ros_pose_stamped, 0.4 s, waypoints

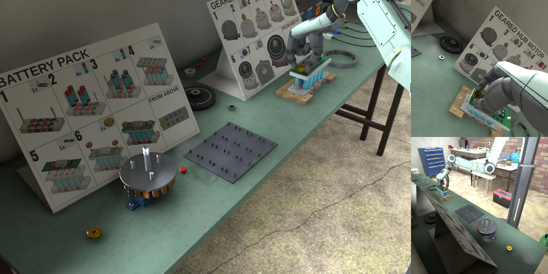R 561 276 101, 0 0 -100, 52 86 0, 9, tips 17 38 149, 22 78 150, 8 54 84, -14 51 74. Base. Camera -537 393 642, 79 12 -60, 14 -99 -1
pose: {position: {x: 0.5610, y: 0.2760, z: 0.1014}, orientation: {x: -0.268, y: -0.963, z: 0.001, w: 0.001}}
gripper: {position: 0.0091}
thumb: {thumb_x: 0.0171, thumb_y: 0.0380, thumb_z: 0.1486}
index: {index_x: 0.0225, index_y: 0.0784, index_z: 0.1500}
middle: {middle_x: 0.0080, middle_y: 0.0540, middle_z: 0.0835}
ring: {ring_x: -0.0139, ring_y: 0.0509, ring_z: 0.0744}
base: {forward: 0.0000, left: 0.0000, turn_left: 0.000}

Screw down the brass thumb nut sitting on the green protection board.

pose: {position: {x: 0.5606, y: 0.2759, z: 0.1018}, orientation: {x: -0.269, y: -0.963, z: 0.001, w: 0.001}}
gripper: {position: 0.0160}
thumb: {thumb_x: 0.0170, thumb_y: 0.0332, thumb_z: 0.1483}
index: {index_x: 0.0235, index_y: 0.0826, index_z: 0.1497}
middle: {middle_x: 0.0080, middle_y: 0.0540, middle_z: 0.0833}
ring: {ring_x: -0.0139, ring_y: 0.0509, ring_z: 0.0741}
